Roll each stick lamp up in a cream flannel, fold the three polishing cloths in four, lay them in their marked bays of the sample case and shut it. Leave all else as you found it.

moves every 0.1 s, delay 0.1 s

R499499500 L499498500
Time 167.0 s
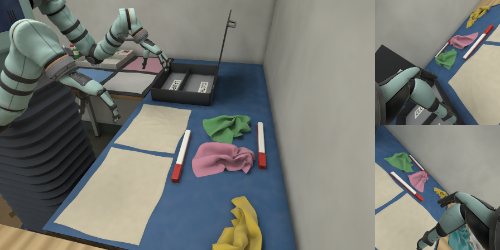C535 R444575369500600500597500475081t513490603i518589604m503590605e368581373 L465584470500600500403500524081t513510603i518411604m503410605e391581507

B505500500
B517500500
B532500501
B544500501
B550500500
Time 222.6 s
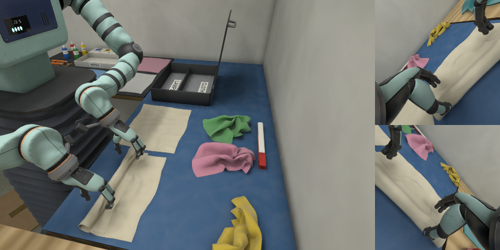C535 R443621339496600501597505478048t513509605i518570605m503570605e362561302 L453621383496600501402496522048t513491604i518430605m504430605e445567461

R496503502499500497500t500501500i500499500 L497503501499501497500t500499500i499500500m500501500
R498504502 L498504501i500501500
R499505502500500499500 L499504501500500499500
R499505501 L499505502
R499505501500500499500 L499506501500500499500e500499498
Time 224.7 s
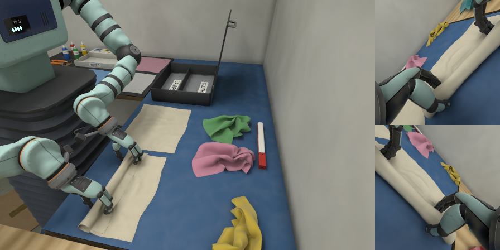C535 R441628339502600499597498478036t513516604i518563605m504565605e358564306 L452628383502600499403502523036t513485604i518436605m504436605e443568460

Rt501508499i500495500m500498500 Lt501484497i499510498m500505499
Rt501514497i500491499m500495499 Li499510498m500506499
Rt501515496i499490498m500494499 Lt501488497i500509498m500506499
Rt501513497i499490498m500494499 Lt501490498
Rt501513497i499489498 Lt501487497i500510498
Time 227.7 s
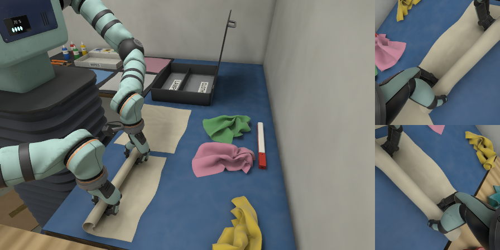C535 R444626339445582513580557481015t513526604i518554605m503554604e384559304 L455626382444582514420443518017t513475604i518445605m503444605e448562454

R503498500503500513500 L503498500503500513500
R503498500503500513500 L503498500502500512500
R503498500503500512500 L503499500502500512500e499489482
R503499500502500511500 L503499500503500511500
R503499500502500511500 L503499501503500510500e498484476
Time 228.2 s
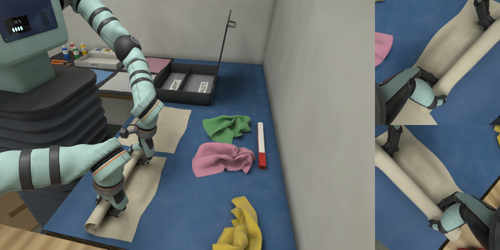C535 R446625338426565518564576486015t513526604i518554605m503554605e396557308 L456625382426565517437424514017t513475604i518445605m503445605e447558446

R503499500502500510500 L502499501502500509500
R502499500501500508500 L502498501502500508500
R500498501501500505500 L500498501501500505500
hold
L499498502
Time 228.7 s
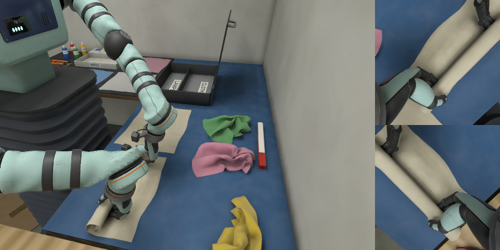C535 R447625338417553520551585488015t513526604i518554605m503554605e404557312 L457625381417552519449415512017t513475604i518445605m503445604e444551433

hold
L499498502500500500500
hold
hold
R500498501t501514496i499490497 Lt501488496i499509497m501504499
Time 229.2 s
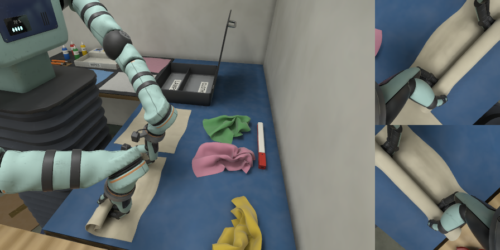C535 R447625338418553520552585488015t513526604i518554605m503554605e404557313 L457625381417552519449415512017t513475604i518445605m503445604e443550432

R501498501t501507498i500495498m500499499 L500498502t501489497i499508498
R501498501500499500500t500498500i500502499m500503500 L501497501t501493498i499505499m500502500
R502497500t500496501i500503500m500503501 Lt501500500i499500500m500499500
R502497500t500490501i500508500m500508501 L500497501t500507500i500494500m500494500
R502497501499500500500t500493500i500504500m500503500 L501497502499500499500t500505501i500497500m500497500e505497503
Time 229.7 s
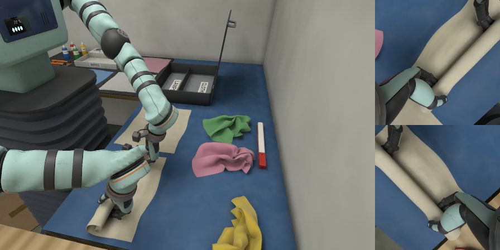C535 R448625338417553519552585489020t513524604i518556605m503557605e404557313 L458625381417552519449415512019t513476604i517444605m503444605e443549430

R502497501499500499500t500492500i500507500m500507500 L502496501499500497500t500510500i501492500m500492500e511500511
R503497500499500496500t500499500i500501500m500503500 L503496502499500496500t500504500i500497500m500495500e512501514
R504496500498500493500t500496500i500504500m501507500 L503496501498500494500t500506500i500495500m500491500e515499517
R504495500498500492500t500499500i500501500 L503496501498500492500t500502500i500498500m500494500e517496518
R502496500498500490500t500495500i500504500m501508500 L502496501498499491500t500504500i500496500m500492500e515496518
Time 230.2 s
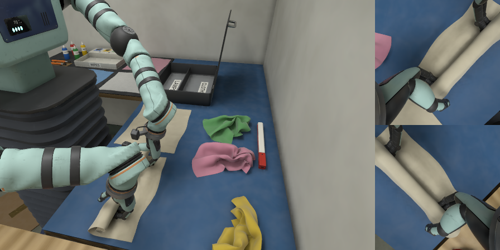C535 R450624337421559518558581487035t512516605i518563605m504564605e404556312 L460624381422560518442420513036t513485604i518437605m504436605e448548436

R500497500498500489500t500498500i500502500m500501500 L501496501497499490500
R499496501497500489500t500496500i500504500m499501500 L499496502497500489500t500503500i500497500m500497500
R497497502497500489500 L496497502497500488500t500503500m500501500
R495498502497500488500 L495498502497500487500i500498500
R494500502497500487500t500498500m500501500 L495499503497500487500t500502500i500498500
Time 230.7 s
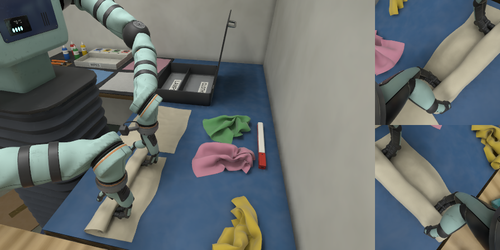C535 R450624337436575514573566483043t512512605i518568605m503568605e396556307 L460624381437576515426435517045t513489604i518433605m504430605e456546446

R494500502497500486500i500501500 L494499503497500487500
R494499502497500486500t500498500i500501500m500502500 L494499502497500486500t500502500m500499500
R494499502497500486500 L494499502496500487500i500499500
R494500502497500487500i500501500 L494500502496500488500
R495501503497500488500 L496500502497500488500
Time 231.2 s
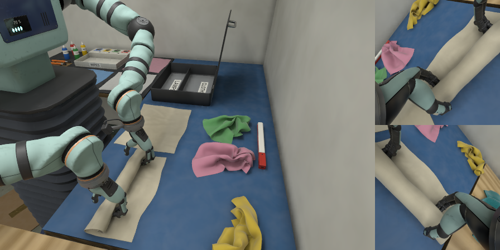C535 R448624338458590509588543480047t512510605i518569605m503569605e384558303 L458624381458590509412457520048t513491604i518431605m504430605e459544451

R496501502497500488500 L496501502498500488500
R497501501497500488500 L496501502498500488500m500501500
R497502502497500488500 L497502502497500488500
R496502502497500488500 L497502502497500488500
R496502502497500488500t501501500i500499500 L497502501497500488500t500499500i500501500e496503495
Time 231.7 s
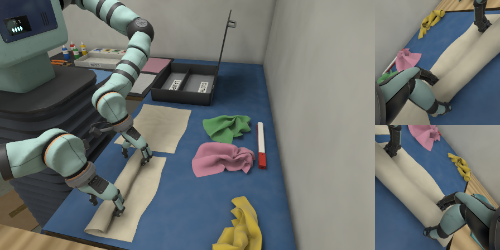C535 R447626338480598504595521478048t512509605i518570605m503570605e373561303 L457626381480598504404480521048t513491604i518431605m504431605e459545450

R497502502498500489500m500499500 L497502501498500489500
R498502502498500491500 L497502502498500491500
R498502501498500492500 L498502502498500492500
R498501501498500494500 L499501502499500494500
R498499502499500496500 L499500501499500497500
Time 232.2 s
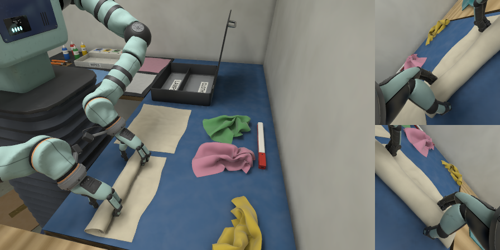C535 R447628338497600500597502478046t513510605i518569605m503569605e365564305 L457628382498600500402498522047t513490604i518431605m504431605e457547449

hold
R499499501 L499499501
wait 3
Rt500501500i500499500 Lt500498500i500501500
R500499501t500507500i500495500m500498500 Lt500494500i500504500m500501500
Rt500502500i500499500m500499500 Lt500498500i500502500m500502500
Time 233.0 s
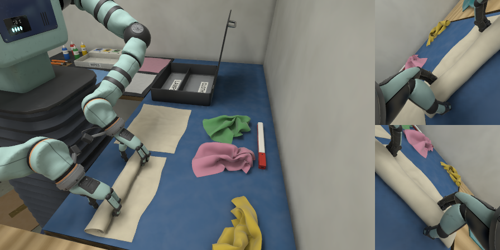C535 R447628338500600500597500478046t513510605i518568605m503569605e363564305 L457628381500600500402500522046t513490604i518432605m504431605e456548449

Rt500507499i500495500m500497500 Lt500496500i500503500
Rt500501500i500498500 Lt501490499i500506499m500504500
R500498501t500503500i500497500m500499500 Lt501484497i500510498m500506499
Rt500509499i500494499m500497500 L500499501t501484497i500510498m500506499
Rt501513497i500491498m500495499 Lt500491498i500507499m500505499
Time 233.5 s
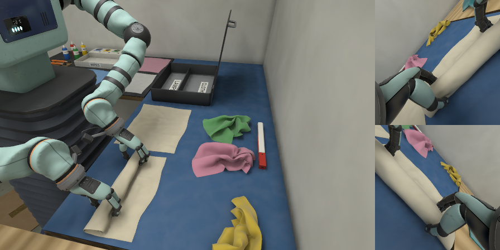C535 R447628338500600500598500478036t513516605i518564605m503566605e363564305 L457628381500600500402500522026t513477603i518441604m504436604e456548449

Rt500509498i500494499 Lt500498500i500503500m500503500
Ri500497500m500496500 Lt500502501i500501501m500501501
Rt500499501 Lt500503501i500500501
R500499500t500501500 L500499501t499506502i500498501m500501501
Rt500505499i500495499m500497499 Lt500500501i500500501
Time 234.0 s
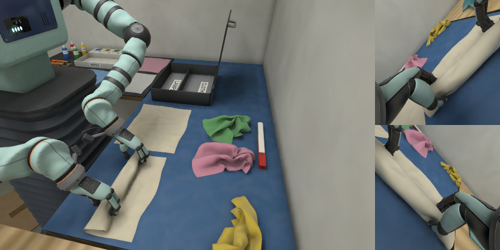C535 R447628338500600500598500478022t513524603i518557605m503561605e363564305 L457628381500600500402500522023t513476603i518442605m504439605e456548449

R500498501t500505500i500496500m500498500 L500498501t500496500i500502500
R500498501m500498500 L500498501t500493498i500504499m500502499
Rt501510497i499492498m500497499 Lt500491498i500506498m500503499
R500499501t501513496i499490497m500495499 L501499501t501492498i500506499m500503499
R501499501t501514496i499489497 Lt501487496i500509498m500504499
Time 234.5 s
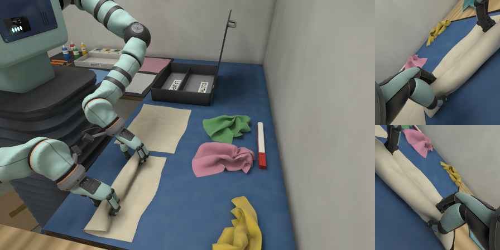C535 R447628338500600500597500478020t513525604i518557605m503558604e364564305 L457628381500600500402500522020t513475604i518443605m504442604e456548449

Lt501486496i499510497m500504499
hold
Rm500496499 Lt501486496i499510497m500504499
Rt501515495i500489497
Rm500495499 Li500510498
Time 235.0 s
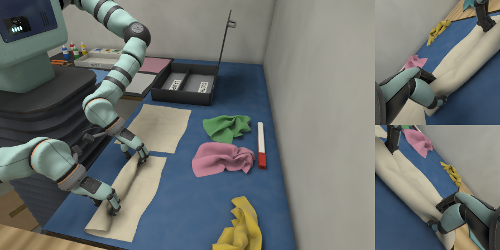C535 R448628338500600500597500478019t513524604i517556605m503557605e364564305 L458628381500600500402500522019t512475604i517443605m504443604e456548449

L500499500t502485495m500504499
hold
Li500511497
hold
L499500501
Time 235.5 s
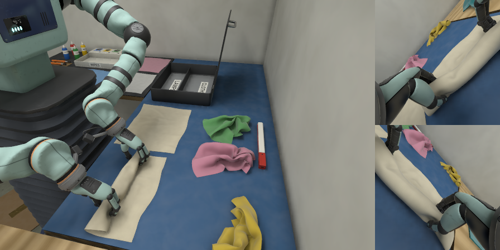C535 R448628338500600500597500478019t513524604i517556605m503556605e364564305 L458628381500600500402500522019t513475604i518443605m503443605e456548448

hold
Lt501484495
hold
hold
hold
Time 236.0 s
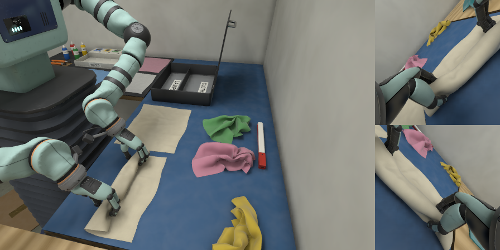C535 R448628338500600500597500478019t513524604i518555605m503556605e364564305 L458628381500600500402500522019t513475604i518444605m503443605e456548448

hold
hold
hold
hold
hold
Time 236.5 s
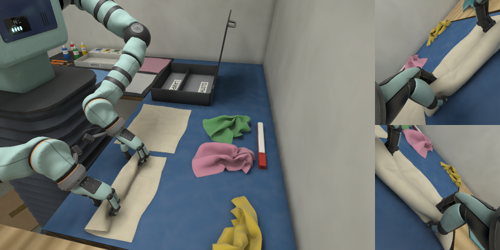C535 R448628338500600500597500478019t513524604i518555605m503556605e364564305 L458628381500600500402500522019t513475604i518444605m503443605e456548448

hold
L500499501500500499500
Lm500504499
hold
hold
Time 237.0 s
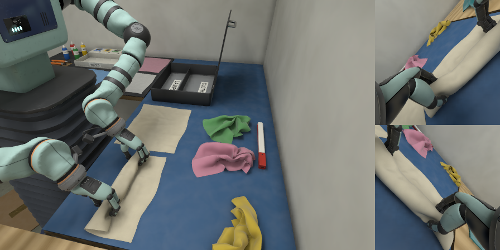C535 R448628338500600500597500478019t514524604i517555605m503556605e364564305 L458628381500600500402500522019t512475604i518444605m503443605e456548448

hold
hold
hold
hold
hold
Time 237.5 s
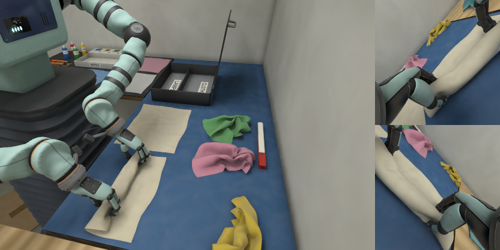C535 R448628338500600500597500478019t514524604i517555605m503556605e364564305 L458628381500600500402500522019t512476604i518444605m503444605e456548448

hold
hold
hold
L499499501
hold
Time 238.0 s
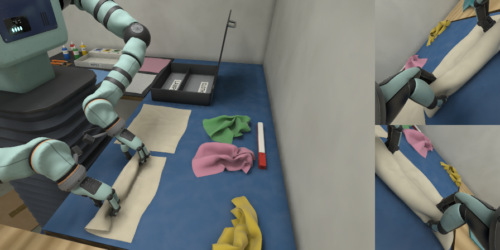C535 R448628338500600500597500478019t514524604i517555605m503557605e364564305 L458628381500600500402500522019t512475604i518444605m503444605e456548448

L499498501
hold
hold
hold
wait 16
R500498501500500503500t501518494i500488497m501494498 L500498501500500503500t502481493i499512496m500505498
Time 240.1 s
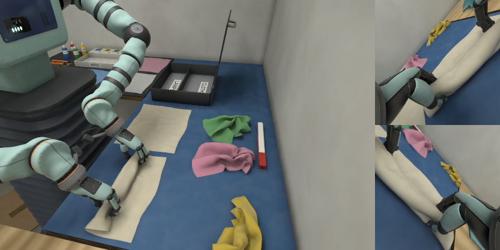C535 R448628338500600500597500478019t513524604i517555605m503557605e364564305 L457628381500600500402500522019t513475604i518444605m503444605e456548448

R500497501501500506500t502522492i500486495m501493497 L500498501501500506500t502477491i499515495m500507497
R500496501502500508500t502523491i499485495 L501497501502500508500
R501495501502500509500m500492497 L501496501502501509500t503477491
R501496500503500510500 L501496501502501510500t503476491i499514495m501506498
R500496500503500511500 L501496501502500511500
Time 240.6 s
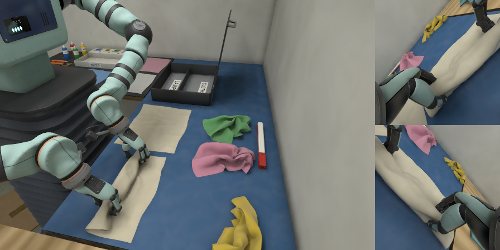C535 R448627338487599503597514478018t513525604i517555605m503557605e369563304 L457627381486599503404486522018t513475604i518445605m503445604e458546449

R500495500503500511500i500484495 L501496501502500511500
R501495500503500512500t502523491 L502496501503500512500i500515495m500507498
R503496499503500514500 L500497502503500512500
R498499502499500495500t502524491 L502498501500500500500
Ri500484494
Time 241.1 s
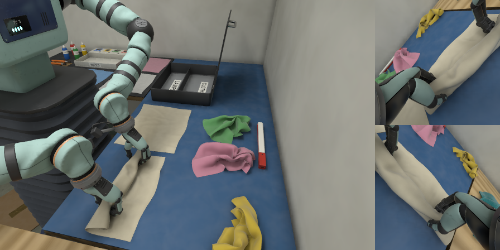C535 R448626338468595507592533479017t513526604i517555605m503556605e378560303 L458627381475597505406475522017t514473604i518444605m504443605e459545450

Rm500492497
Lt502477491
Lm500508497
hold
hold
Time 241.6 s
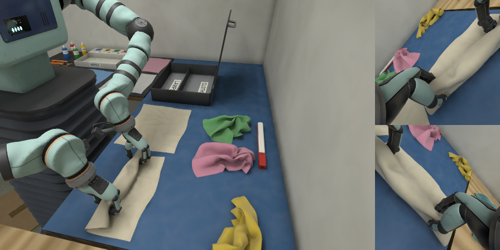C535 R447626338476597506595525479016t513526604i518554605m503555604e373561303 L458626381475597505406475522018t513474604i518444605m503444605e459545451

hold
hold
hold
hold
Rt502524491 Lt502476490i499516494
Lm501508497
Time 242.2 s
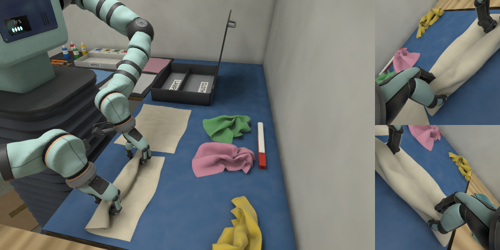C535 R447626338476597506595525479016t513526604i518554605m503555604e373561303 L458626381475597505406475522017t513474604i518445605m503444605e459545450

hold
Li499516495
hold
R499500501
hold
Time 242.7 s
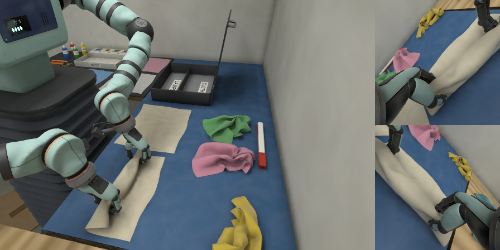C535 R447626338476597506595525479016t513526604i518554605m503555605e373561303 L458626381475597505406475522017t513474604i519445605m504444605e459545450

hold
hold
Ri499484495
hold
hold
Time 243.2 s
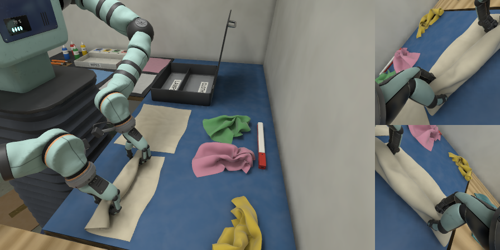C535 R447626338476597506595525479016t513526604i517553605m503555604e373561303 L458626381475597505406475522017t513474604i519445605m504444605e459545450

Rt503524490i500484494
Rm501492498
hold
hold
hold
hold
Rt502525490
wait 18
Rt502523491 Lt502477492i498515495
Rt502521493i500487496m500494498 Lt502480493i499514496m500507498
Rt502519494i500488496 Lt501481493i499512496
Rt501518494m500495498 Lt501482494
Ri499489496 Lt501483494m500506498
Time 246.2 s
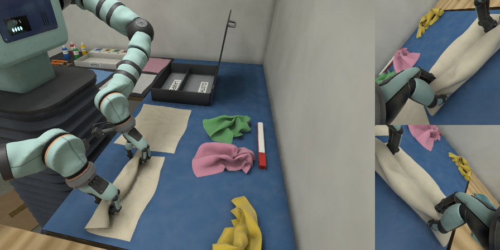C535 R447626338476597506595524479016t513525605i518553605m504554605e373561303 L458626381475597505406475522017t513474605i518445605m504444605e459545450

R499500501500500501500t501517495i499489497 L500498501500500501500t501484495i499511497
R499500501500500502500i499490497 L500498501500500502500
R500500501501500504500t501516495 L500498501501500504500t501484495
R500500501501500506500 L500498501502500506500i500510497
R500499501501500508500m500495499 L501497501502500507500t501484495
R500498500502500509500 L501497501502500508500t501484495
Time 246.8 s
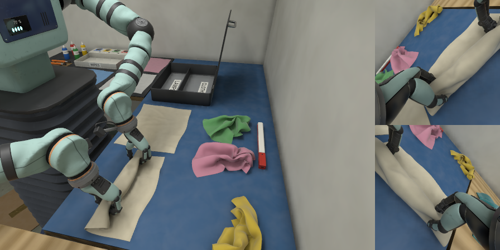C535 R448626338471595507593530479016t513525605i517553605m504554605e376560303 L458626381470595507407469522018t513475605i518445606m504444605e459545450

R501498500502500510500 L501497501502500510500i499510497
R501498500502500510500 L501497501502499511500
R501497501502500510500 L500497501502500510500t501485495m500505499
R501497501502500510500 L500497501503500510500
R501497500502500510500 L500497501503500510500
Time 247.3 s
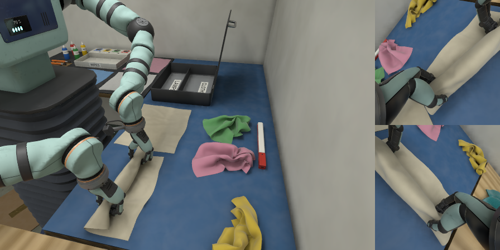C535 R448625338453588511586548480016t513525605i517553605m503554606e384559304 L458625381453588510415452520017t513474605i518445606m504444605e459545450

R501497500502500510500 L500498501502500509500
R501498501502500509500 L501499501502500508500
R501498501502500508500 L501499501502500508500
R500498500502500509500 L500498501502500509500
R500498501502500509500 L500499501502500509500
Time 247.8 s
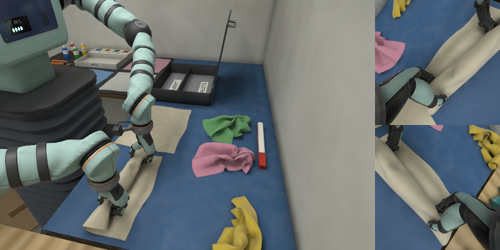C535 R448625338438577514575563483016t513525605i517553605m503555606e392557306 L458625381438577514425437517017t513474605i518445606m504444605e457546447

R501499501502500509500 L501499501502500509500
R501499501502500509500 L500499501502500509500
R500499501502500509500 L500499501502500509500
R500499501502500509500 L500498501502500509500
R500498501501500508500 L500499501502500508500
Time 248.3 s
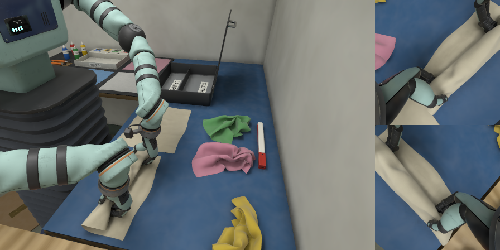C535 R448625338425564517563577486016t513525605i517553605m503555606e399557309 L459625381425564517437423514017t513474604i518445606m504444606e452548441

R500498501501500507500 L500499501501500506500
R500498501501500506500 L500498501501500505500
R500498501501500504500 L499498502501500504500
R500498501501500502500 L497498502501500502500
hold
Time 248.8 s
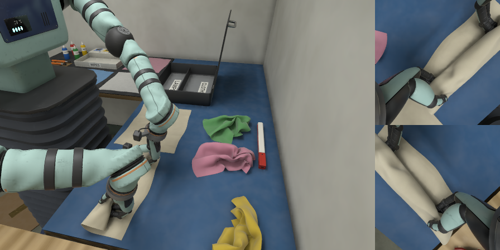C535 R448624338418554519552584488016t512525605i517554606m503555606e405556313 L459624381418554519448416512017t513474604i518445606m504444606e445548431

L498498502500500500500
hold
hold
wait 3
L498497502
hold
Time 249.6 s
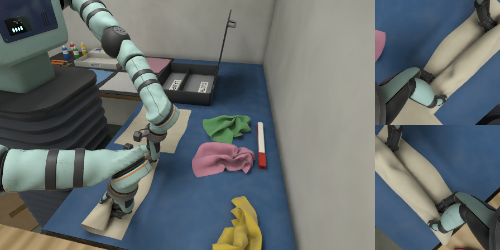C535 R448624338417553519552585488016t512525605i517554606m503555606e405556313 L459625381417553519448415511017t513474604i518445606m504444606e443547429

hold
L499497502m500505498
Lt501490497i500507498m500504498
L500497503t500498499i500502499m500501499
L500497503499500500500t500503500i500499500m500499500
Lt500508500i500494500m500495500
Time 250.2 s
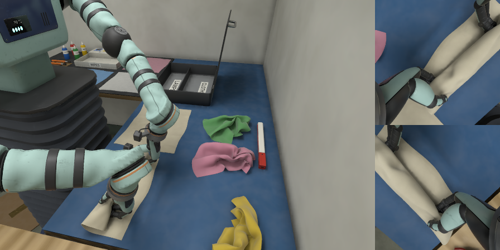C535 R448624338417553519552585488016t512525605i517554606m503555606e405556313 L459624381417553519448415511018t513475604i518445606m503444605e444547430

L500497502t500505500i500497500m500498500
L501497502500500499500t500508500i500494500m500494500
L499497501499500497500t500502500i500499500m500499500
L500496501499500495500t500505500i500496500m500495500
L501496503498500493500t500502500i500499500m500498500
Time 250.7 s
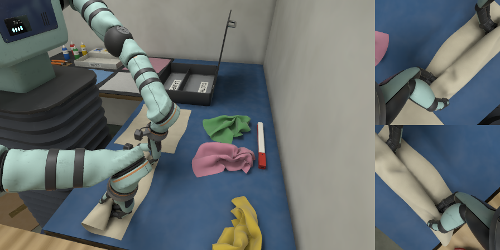C535 R448624338417553519552585488016t513525605i517554606m503554606e405556313 L460624381418555518447416512031t512483604i518439606m503439605e446547433

L500496502497500492500t500504500i500495500m500495500
L499496502498500491500t500502500i500498500m500499500
L499496501498500490500t500504500i500495500m500496500
L499497501497500490500t500502500i500498500m500499500
L499497502497500490500t500504500i500497500m500497500e510493510
